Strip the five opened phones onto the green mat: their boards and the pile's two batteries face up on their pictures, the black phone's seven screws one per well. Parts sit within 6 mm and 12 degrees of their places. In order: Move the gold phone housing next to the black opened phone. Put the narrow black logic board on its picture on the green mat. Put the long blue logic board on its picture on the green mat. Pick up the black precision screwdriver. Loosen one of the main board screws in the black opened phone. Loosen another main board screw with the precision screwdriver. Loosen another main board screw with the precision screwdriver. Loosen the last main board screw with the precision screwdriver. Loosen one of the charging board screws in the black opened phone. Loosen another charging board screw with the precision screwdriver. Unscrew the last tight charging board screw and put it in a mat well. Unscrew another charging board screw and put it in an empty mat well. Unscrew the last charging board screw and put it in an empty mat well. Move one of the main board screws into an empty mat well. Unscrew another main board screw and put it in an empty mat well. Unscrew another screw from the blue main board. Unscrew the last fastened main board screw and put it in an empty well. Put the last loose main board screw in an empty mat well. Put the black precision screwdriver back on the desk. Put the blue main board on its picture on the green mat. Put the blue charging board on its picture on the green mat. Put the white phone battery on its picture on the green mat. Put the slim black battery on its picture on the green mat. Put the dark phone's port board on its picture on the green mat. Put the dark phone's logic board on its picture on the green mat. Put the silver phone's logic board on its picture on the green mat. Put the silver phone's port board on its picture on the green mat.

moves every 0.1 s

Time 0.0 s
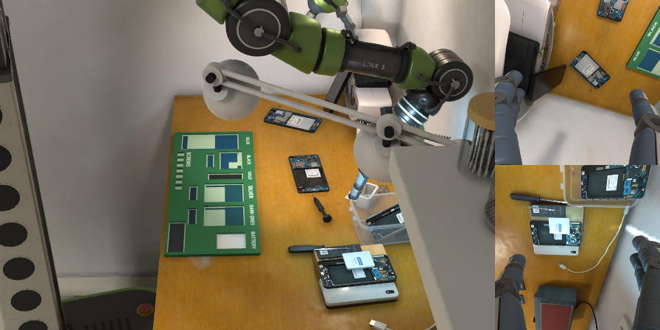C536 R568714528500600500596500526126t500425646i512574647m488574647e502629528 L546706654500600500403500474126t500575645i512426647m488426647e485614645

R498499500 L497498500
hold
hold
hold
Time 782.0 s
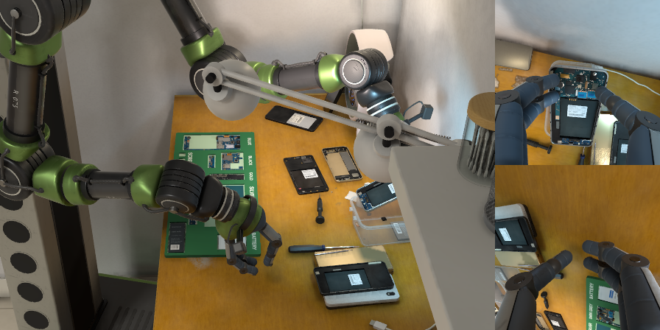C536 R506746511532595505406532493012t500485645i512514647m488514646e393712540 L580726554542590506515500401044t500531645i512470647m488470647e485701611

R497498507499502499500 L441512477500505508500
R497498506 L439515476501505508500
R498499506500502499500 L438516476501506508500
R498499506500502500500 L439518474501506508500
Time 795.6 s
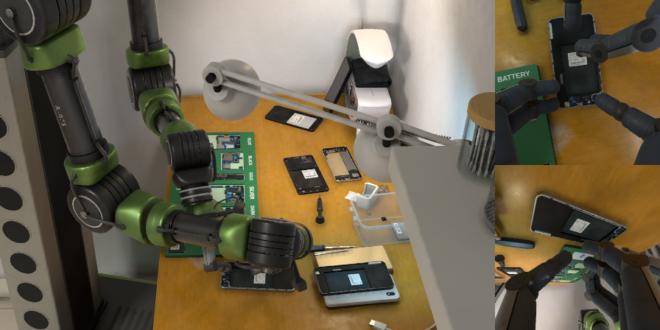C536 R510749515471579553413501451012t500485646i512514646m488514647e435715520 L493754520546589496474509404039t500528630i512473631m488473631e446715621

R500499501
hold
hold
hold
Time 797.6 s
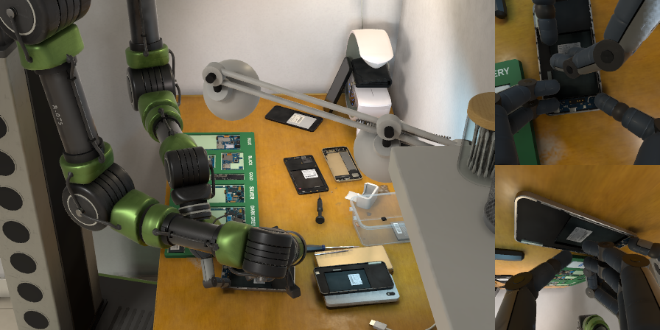C536 R507757520470579554413500450012t500485646i512514646m488514647e432715522 L493762518547588495473508404038t500527629i512473631m488473631e446715621

R499502501
Lt500502501
hold
Lt500503501
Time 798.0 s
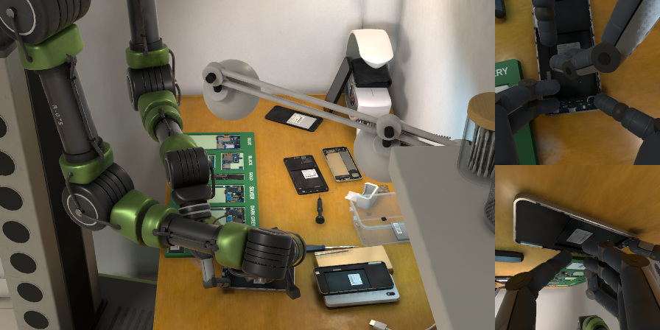C536 R507758520470579554413500450012t500485646i512514646m488514647e432715522 L493763518547588494473508404037t500527629i512473631m488473631e446715621

Lm500500499
Lt500501501i500505500m500505500
hold
Li500505500m500500501
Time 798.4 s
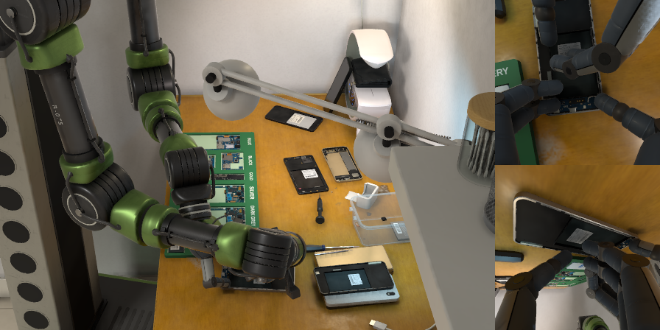C536 R507758520470579554413500450012t500485646i512514646m488514647e432715522 L493762518547588494473508404035t500528629i512477631m488474631e446715621

Lt500494498i500503498m500505498
Lt500487494i500507496m500510496
Lt500482490i500511494m500514493
Li500509496m500515494
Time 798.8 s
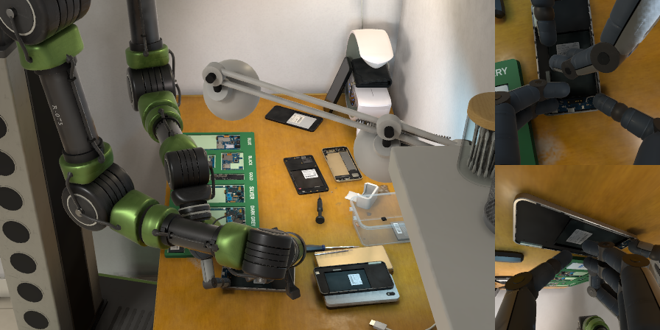C536 R507758520470579554413500450012t500485646i512514646m488514647e432715522 L493763518547588495473508404030t500525628i512485626m488471630e446715620

Lt500483491i500506498m500518493
L500502503t500484492m500520493
hold
hold
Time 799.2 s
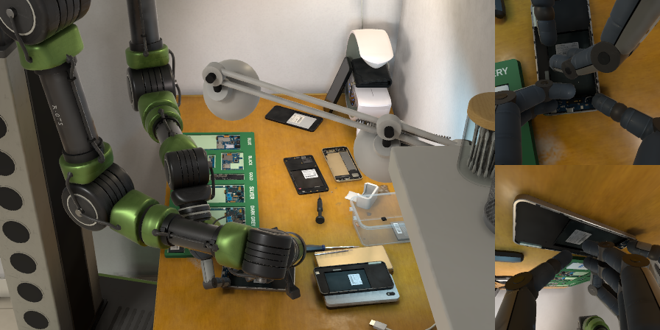C536 R507758520470579554413500450012t500485646i512514646m488514647e432715522 L493763518547588495473509404028t500525628i512489625m488471631e446715620

R500502501
R500505501
R500506501
R499507501
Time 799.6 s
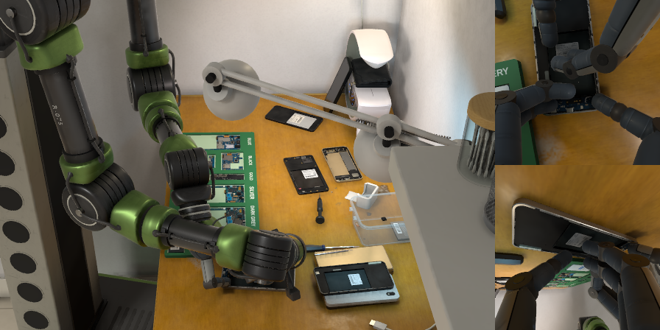C536 R507759520470579554413500450012t500485646i512514646m488514647e432715522 L493763518547588495473509404028t500524628i512489625m488471631e446715620

R499508501 L500500502
R500510501i500500501 L499499502
Ri500501502 L499497501
L499496501
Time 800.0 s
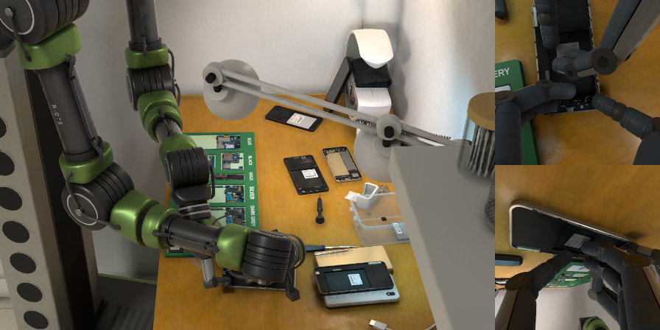C536 R507759520469578554413500451012t500485646i512513644m488514647e433715522 L493763519547588496473509404027t500525628i512489625m488471631e446715620

R500509500i500501503 L499495501
Ri500502504 L500494501t500486494i500499502
L500493502t500490497i500500502m500509498
Ri500508505 L501490502t500508507i500490505m500492506
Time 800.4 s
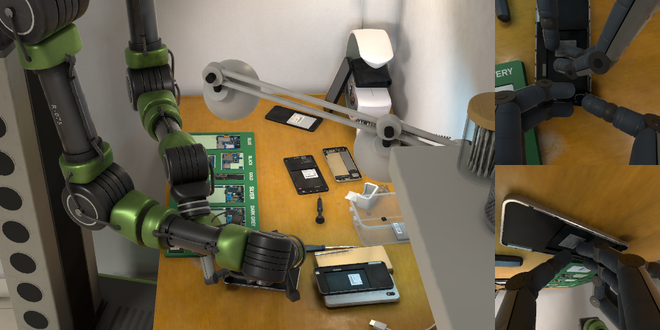C536 R507759520470579554413500451009t500485646i512507643m488514647e433715522 L493760518547588495473508404008t500513624i512489627m488489626e446715620

Ri500510506 Lt500511508m500490506
Ri500512507 L501495502t500511506
Ri500513507 Lt500503501
Ri500515507 Lt500499499
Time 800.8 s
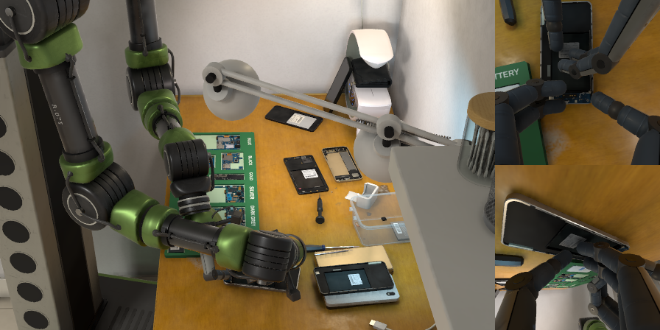C536 R507759520470579554413500451009t500485646i512508644m488514647e433715522 L493758519547588495473508404027t500524631i512480630m488480630e446715621

R500500500i500516507 L500500500
Ri500517508
R500501500i500518507
Ri500516505
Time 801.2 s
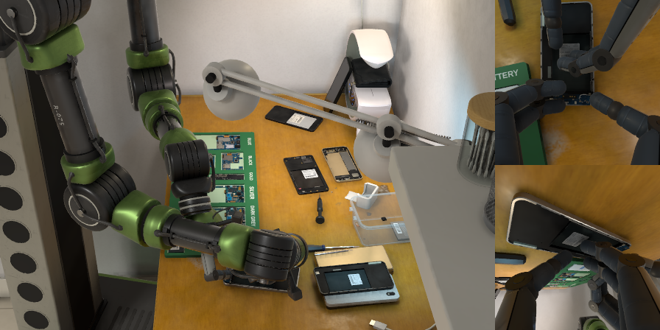C536 R508758520470579554413500450011t500485646i512512647m488514647e433715522 L493759519547588495473509404026t500522630i512479631m488480631e446715621

Ri500516504
Lt500501499i500498500m500498500
L500500500t500506499i500493500m500493500
Ri500514503 Lt500506500
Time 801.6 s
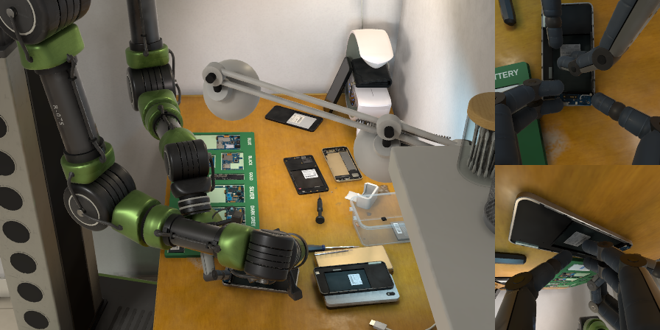C536 R508758520470579554413501450012t500485646i512514648m488514647e433715522 L493759519547588495473509404033t500525629i512476631m488476631e446715621

hold
hold
hold
Ri500513503
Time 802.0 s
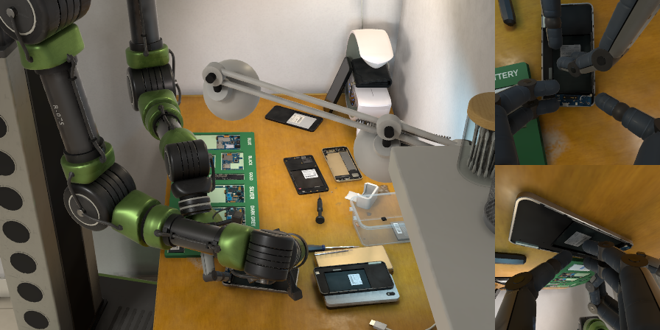C536 R508758520470579554413501450013t500485646i512515647m488514647e433715522 L493759519547588495473509404038t500528630i512473631m488473631e446715621

R497502500 L499498501
R497500501 L499496501
R498495501 L499492501
R498490501i500509502 L499488500
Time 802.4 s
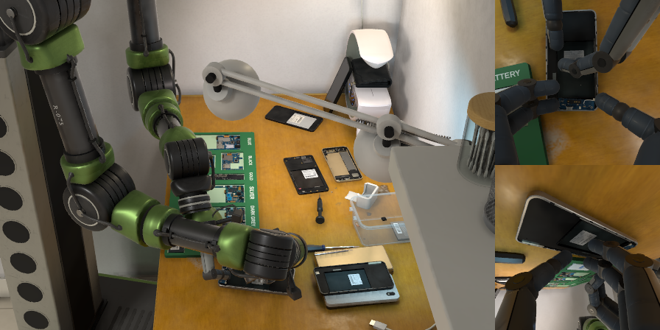C536 R507758520470579554413500450017t500485646i512524650m488514647e433715522 L493757519547588495473509404039t500528630i512473631m488473631e446715621

R499484501i500504501 L499483500
R499479501i500492498 L499479501
R499482501i500489497 L500482501
Ri500490497 L500489501
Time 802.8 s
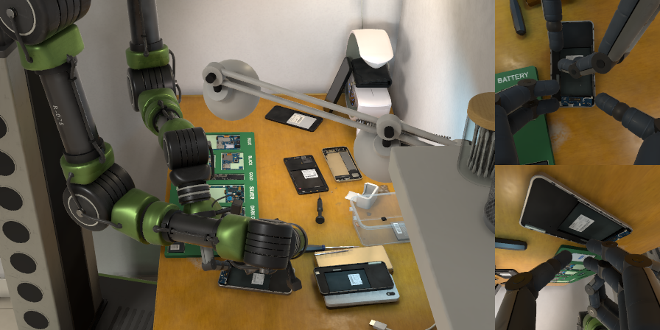C536 R507752520470579554413500451014t500485646i512518648m488514647e433715522 L493751519547588495473508404039t500528630i512473631m488473631e446715620

hold
hold
hold
L498506502499504501500t500502500i500499500m500498500
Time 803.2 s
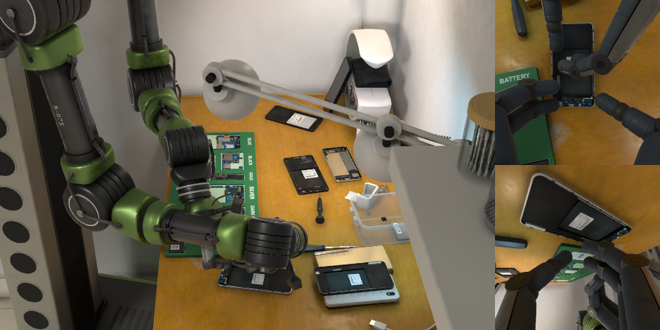C536 R507751520470579554413500450012t500485646i512514647m488514647e433715522 L493751519547588495473509404039t500528630i512472631m488473631e447715620

L497513503499508502500
L497519505499512503500m500499500
L497520505499513504500
L498519504498512504500
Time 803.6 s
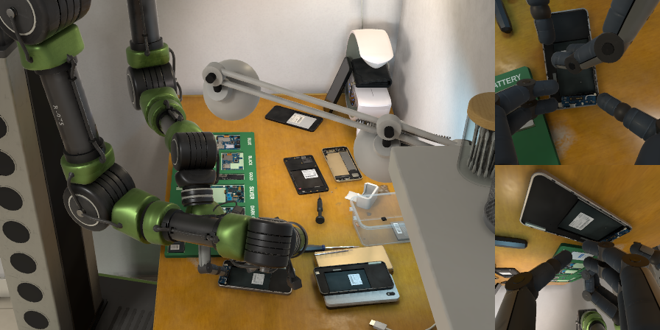C536 R507751520470579554413500450012t500485646i512514647m488514647e433715522 L492757520542590488461506408042t500530630i512472631m488471631e446715623

L498516503498510503500
L498513503499507502500
L498509502
L499506501
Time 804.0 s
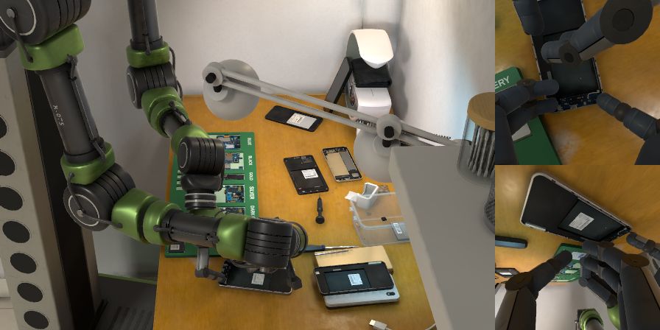C536 R507751520470579554413500450012t500485646i512514647m488514647e433715522 L492761520539591484453504412042t500530630i512472631m488471631e446715625

L500505501
hold
hold
hold
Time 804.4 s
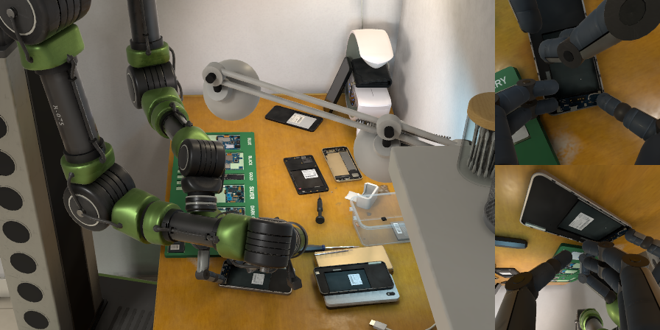C536 R507751520470579554413500450012t500485646i512514647m488514647e433715522 L492762520539591484453504412042t500530630i512472631m488471631e446716625

hold
Lt500495500i500505500m500505500
hold
Lt500495500i500505500m500505500
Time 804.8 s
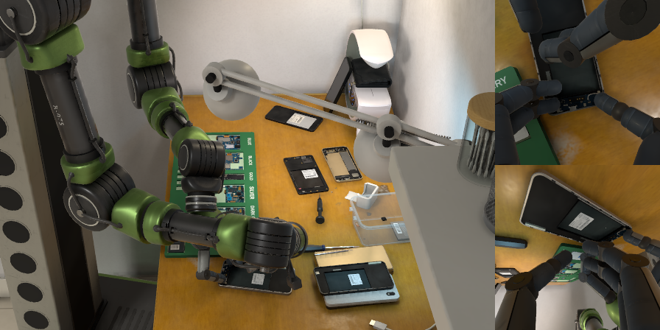C536 R507751520470579554413500450012t500485646i512514647m488514647e433715522 L492762520539591484453504412036t500527630i512476631m488473631e446716625

Lt500499499i500500499m500501499
Lt500496498i500501499m500504498
Lt500492496i500503498m500506497
Lt500491495i500505498m500508497
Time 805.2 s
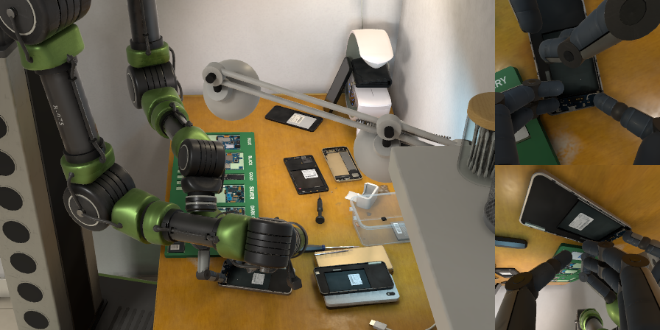C536 R507751520470579554413500450012t500485646i512514647m488514647e433715522 L492762520539591484453504412034t500526629i512478629m488472631e446716625

Lt500491496
Lm500510497
Lm500511496
hold
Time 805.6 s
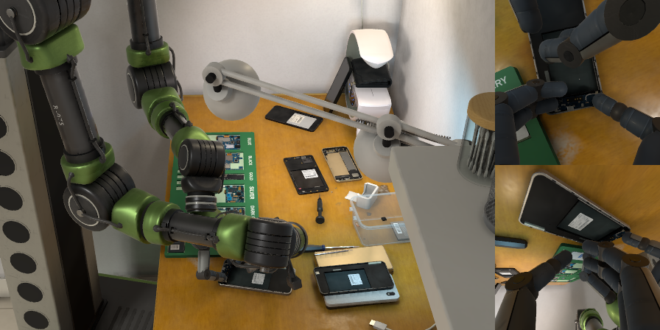C536 R507751520470579554413500450012t500485646i512514647m488514647e433715522 L492762520539591484453504412032t500525628i512481628m488471632e446715625

hold
hold
L499499500
L499497500
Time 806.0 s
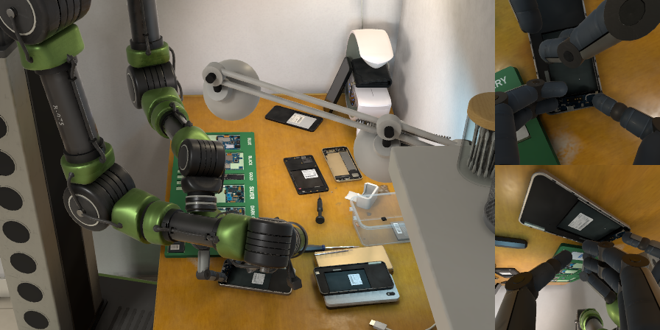C536 R507751520470579554413500450012t500485646i512514647m488514647e433715522 L492762520539591484453504412032t500525628i512481628m488471632e446715625

L499494501
L500489501
L500486501
L500488501
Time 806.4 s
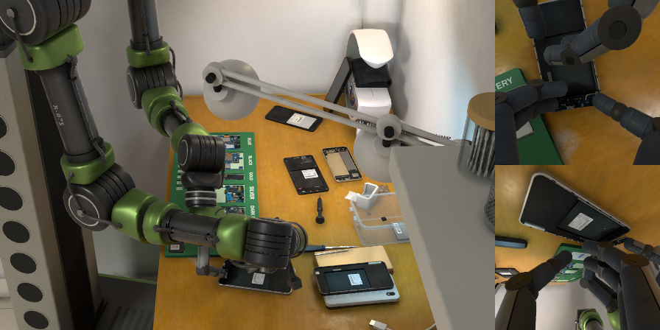C536 R507751520470579554413500450012t500485646i512514647m488514647e433715522 L492759520539591484453504412032t500525628i512481628m488471632e446715624

L500493501
Lt500493498i500501500m500512495
hold
hold
